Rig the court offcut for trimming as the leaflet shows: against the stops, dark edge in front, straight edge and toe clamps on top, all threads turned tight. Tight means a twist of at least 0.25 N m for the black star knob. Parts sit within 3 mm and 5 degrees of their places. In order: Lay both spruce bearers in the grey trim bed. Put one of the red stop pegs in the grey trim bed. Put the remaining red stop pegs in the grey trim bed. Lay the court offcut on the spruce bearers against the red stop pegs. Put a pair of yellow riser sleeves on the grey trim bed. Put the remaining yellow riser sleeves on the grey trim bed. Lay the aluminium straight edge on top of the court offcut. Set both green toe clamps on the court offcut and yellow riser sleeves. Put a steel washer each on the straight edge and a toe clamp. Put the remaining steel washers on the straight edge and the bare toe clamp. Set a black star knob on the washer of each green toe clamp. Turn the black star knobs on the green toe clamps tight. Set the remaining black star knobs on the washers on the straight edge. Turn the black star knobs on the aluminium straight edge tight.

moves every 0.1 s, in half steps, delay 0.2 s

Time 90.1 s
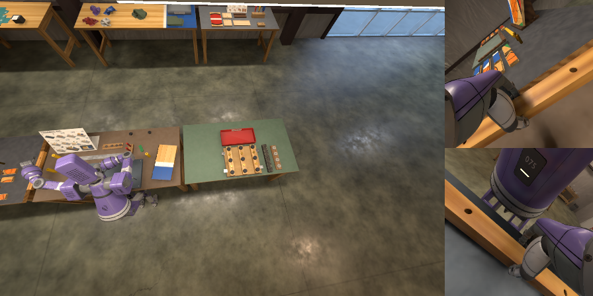C566 R226937325493600499521501402032t515520624i521567625m504567625r488566621e284894385 L046924351500600500599500512032t515479624i521432625m504432625r487432621e130872307

hold
R500486500
R500472500
R501476499
hold
hold
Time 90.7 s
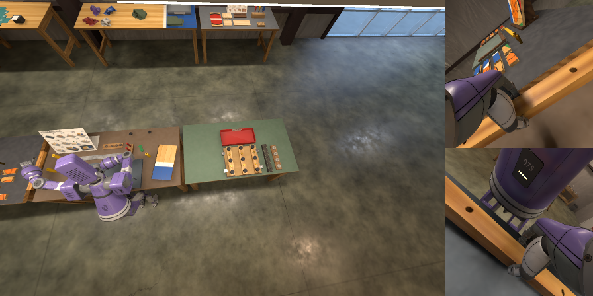C566 R226935325492600499521501402032t516521624i522568625m505567626r487567622e284893385 L046924351500600500599500512032t515479624i521432625m504432625r487432621e130872307

Rt502537487i499479493m500487495r501495499
hold
R504502501499502507500
R508506500496502513500
R510508501496502513500
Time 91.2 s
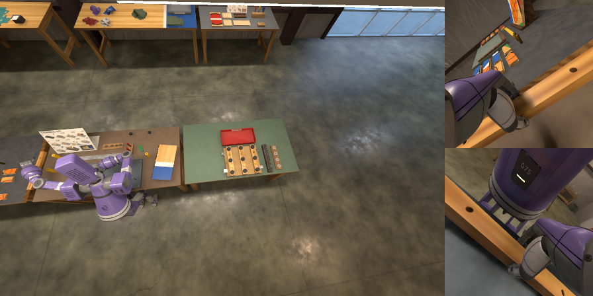C566 R226934325492600499521501402032t516521624i522567626m504567626r488566622e283893385 L046924351500600500599500512032t515479624i521432625m504432625r487432621e130872307

R507508501496500510500
R503508500
R501510499500500503500
R500514500
R500498500500500500500
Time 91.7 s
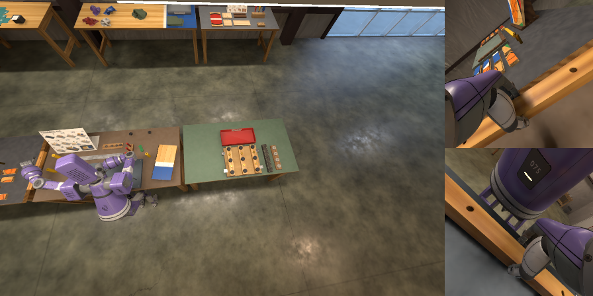C566 R227935325483599496520499402032t517520624i522567625m504567626r488566622e290896385 L046924351500600500599500512032t515479624i521432625m504432625r487432621e130872307

Rt500537487r500495498
hold
hold
hold
hold
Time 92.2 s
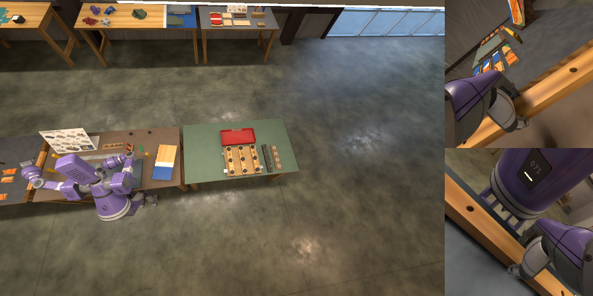C566 R227935325483598496520499402032t517520624i522567625m504567626r488566621e290896385 L046924351500600500599500512032t515479624i521432625m504432625r487432621e130872307

R500498500
R499494501503500500500
R497492500
R496496499503498500500
R497502497
R499506499
R500508500
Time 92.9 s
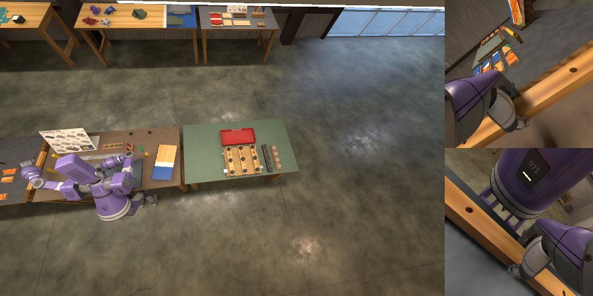C566 R226935325484599498521501402032t517520624i522567625m504567626r488566621e288895386 L046924351500600500599500512032t515479624i521432625m504432625r487432621e130872307

R501508501
R503510500
R500510500
R500510500
R500510500
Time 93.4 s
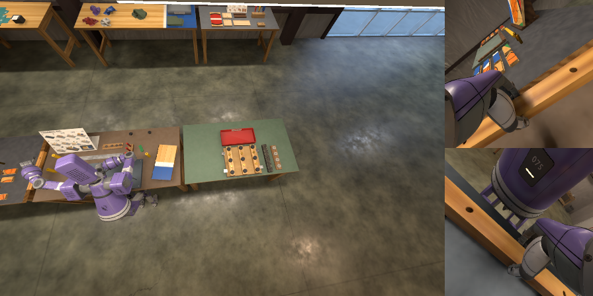C566 R226937324484599498521501402032t517520624i522567625m504567626r488566621e289896385 L046924351500600500599500512032t515479624i521432625m504432625r487432621e130872307

R501510501t499537487m500487495r501496499
R501510501
R500508500
hold
hold
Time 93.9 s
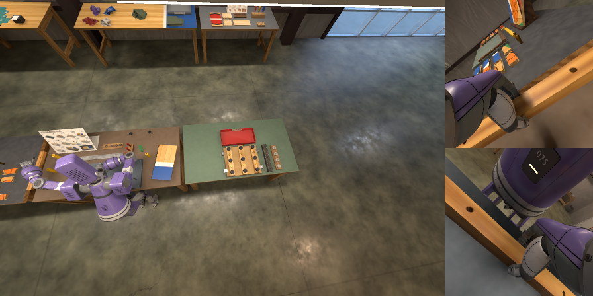C566 R227940324484599498521501402032t517521624i522568626m504567626r488566621e289897385 L046924351500600500599500512032t515479624i521432625m504432625r487432621e130872307

R500500500t499533490i498481493m501488495
Rt499516497i499491498m500495498r500498500
Rt500499500i501500500m499500500r500501500
Ri501501500m500501500
Rt500499500i501502500m500502500r500502500
Rt500499500i500502500m500502500r500503500
Rt500497500i500504500m500504500r500504500
